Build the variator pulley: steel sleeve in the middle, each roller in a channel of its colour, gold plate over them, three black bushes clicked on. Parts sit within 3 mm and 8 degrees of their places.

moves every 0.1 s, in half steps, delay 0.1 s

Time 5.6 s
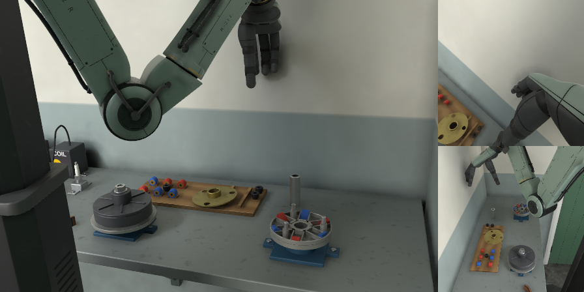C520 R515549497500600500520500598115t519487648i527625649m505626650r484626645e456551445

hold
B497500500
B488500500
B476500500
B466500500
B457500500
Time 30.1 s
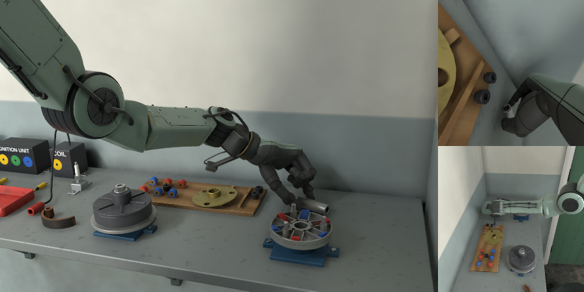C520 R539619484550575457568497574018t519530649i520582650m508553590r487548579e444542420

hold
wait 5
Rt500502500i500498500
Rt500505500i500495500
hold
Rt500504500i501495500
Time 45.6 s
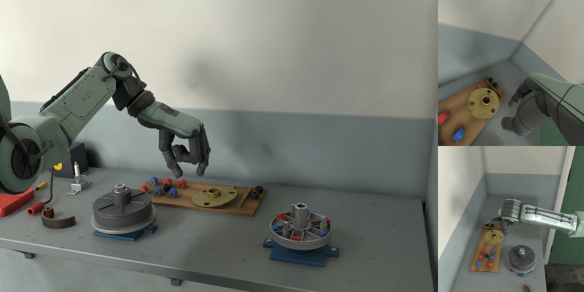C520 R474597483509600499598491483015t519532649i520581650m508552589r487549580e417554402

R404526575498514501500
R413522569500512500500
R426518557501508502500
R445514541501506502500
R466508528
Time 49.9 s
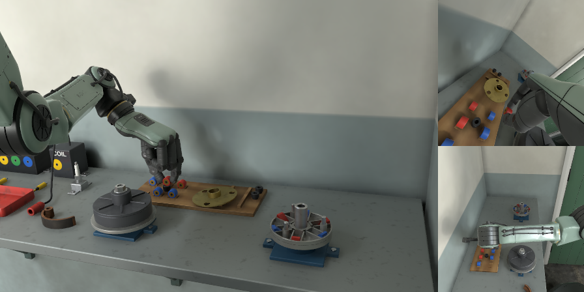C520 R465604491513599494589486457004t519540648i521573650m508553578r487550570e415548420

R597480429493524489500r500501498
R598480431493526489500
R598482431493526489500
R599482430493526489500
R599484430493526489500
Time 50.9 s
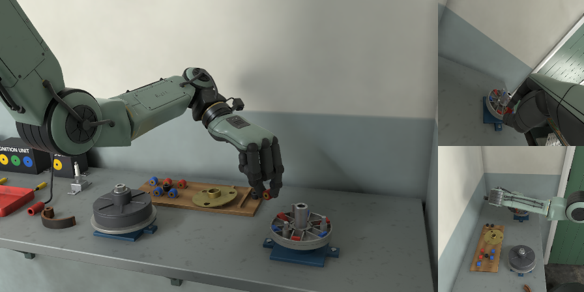C520 R518598452521595476561468427004t520540648i521573650m508554576r487551567e435547415

R520528482499502498500
R507518494
R502510499
hold
R500502500
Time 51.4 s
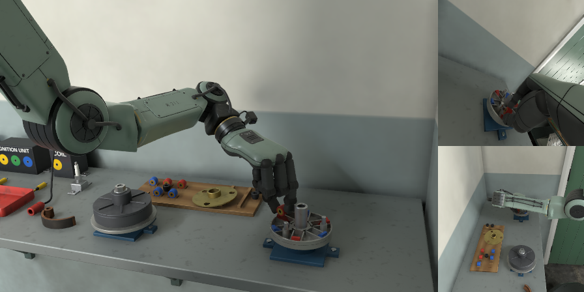C520 R523604449521595475559467426004t520540648i521573650m508554576r487551567e438546415

hold
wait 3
R499498502
R499496504
R499500504
R500504500
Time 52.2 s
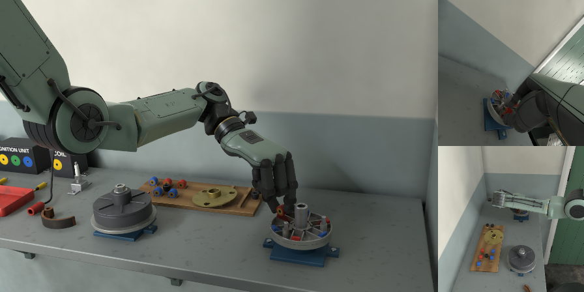C520 R523604449521595475559467426004t520540648i521573650m508554576r487551567e438546415

hold
R500500500
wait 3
Rt501505499i501495499
Rt500501500i500499500
Rt500499500i500501500
hold
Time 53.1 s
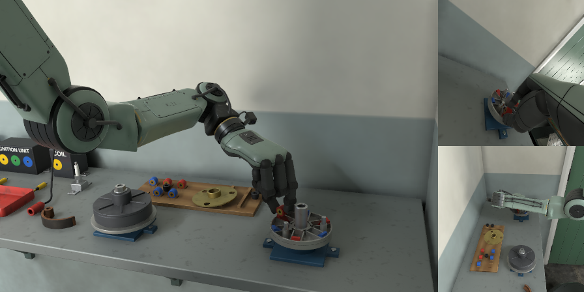C520 R523604449521595475559467426005t520540649i521574650m508554576r487551567e438546415

Rt500499500i500501500
Rt500499500i500501500
Rt500498500i499502500
hold
Ri500501500m500500502r500499502
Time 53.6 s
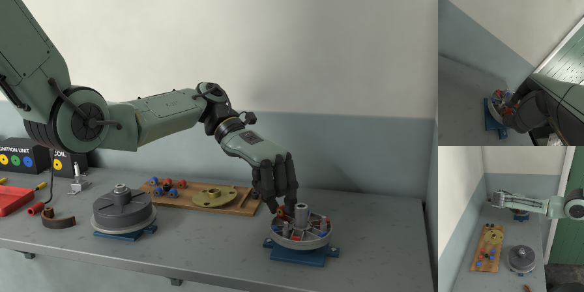C520 R523604449521595475559467426008t519538649i521575650m508554576r487551567e438546415

Rt500499500m500498505r500499506
R499494502t500499500m500499504r500498507
R495482505r500499506
R478474520500498500500m500500503r500499505
R453476541502494499500r500499504
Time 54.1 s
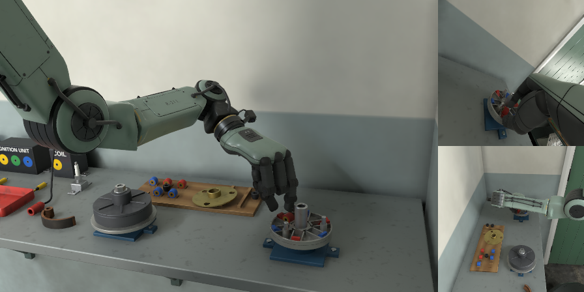C520 R522602451521595475560468427010t519536649i521577650m508553580r487549574e437546416

R430484562506490500500t500499500i499500500m500497506r500499504
R411496577509484502500m500498505
R401504586511480501500r500500502
R399508589513476503500m500501502
R401510586516474504500m500501502
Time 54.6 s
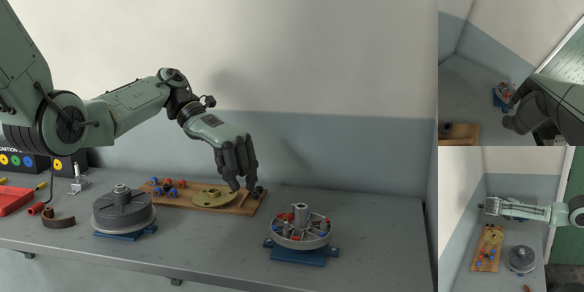C520 R499599471524596486570473434010t519535649i521577650m508550587r487548579e426548417

R400512584516472506500
R401512586516470506500m499501502
R401512588516470506500
R402512590517472508500
R401512588515476509500
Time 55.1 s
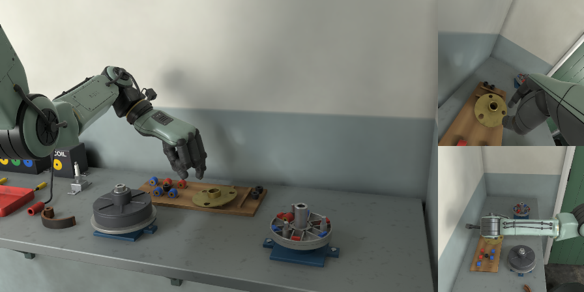C520 R474602493522598504585483450010t519535649i521577650m508552589r487548580e418549418

R408510582512478507500
R422508572510482506500
R440506555505488505500
R462504535503494505500
R480504520
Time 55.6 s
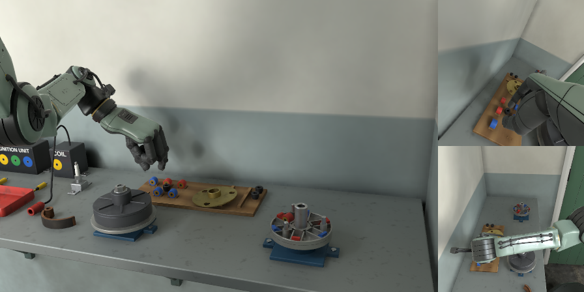C520 R450605513515598516593491465010t519535649i521577650m508552589r487548580e411545425

hold
hold
R500498500
hold
hold
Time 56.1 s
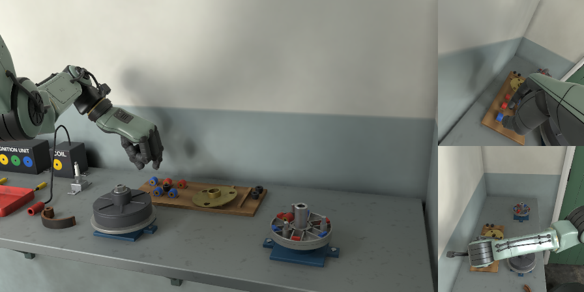C520 R447605516513598517594493466010t519535649i521577650m508552589r487548580e410545427

hold
hold
R502510501
R503522503
R506536507500498500500
R506544509
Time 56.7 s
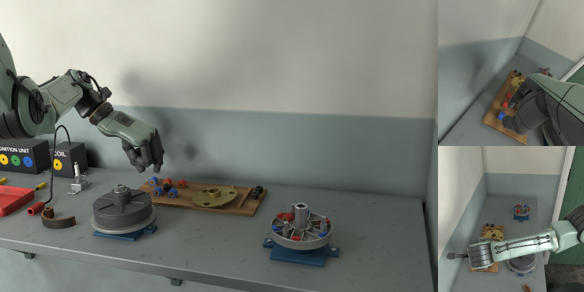C520 R448609517513598517594493466010t519535649i521577650m508552589r487548580e410544428

R506538507502498499500
R503526503
R501512502
hold
hold
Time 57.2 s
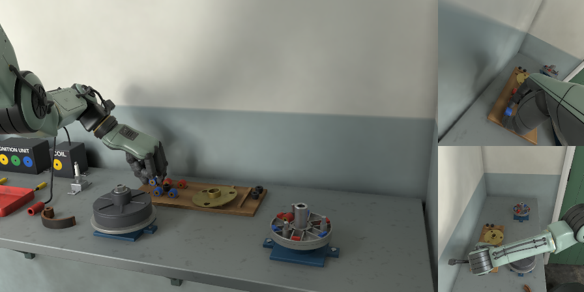C520 R449616518513598518594493467010t519535649i521577650m508552589r487548580e410543430

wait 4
Rt500503500i500496500
Rt501505500i501494500
hold
Rt500505500i500499500
Rt500501500i500497499
